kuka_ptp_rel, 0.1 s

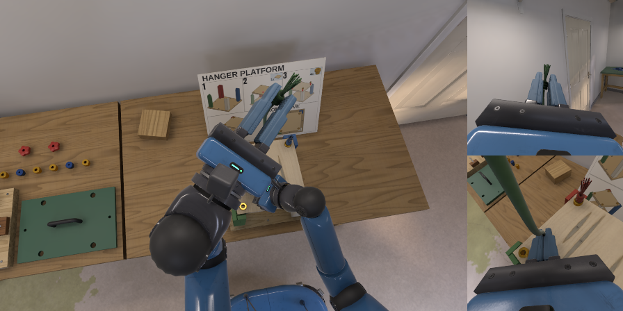R joints -20 24 108 24 -89 155, 595 67 1061, 44 59 -67, 80 -60 0, 5. L joints -3 65 121 40 -85 164, 581 43 1587, 71 -69 18, -61 -71 -35, 15. Torso joints 682. Base. Camera 390 133 1940, 33 -5 -94, -17 -99 -1

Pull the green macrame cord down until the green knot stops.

R: PTP_REL {A1 -0.07, A2 -0.64, A3 1.11, A4 0.05, A5 1.26, A6 0.33}
R: GRIP(0.0)
L: PTP_REL {A1 0.36, A2 0.22, A3 0.36, A4 0.39, A5 -0.33, A6 0.07}
L: GRIP(11.1)
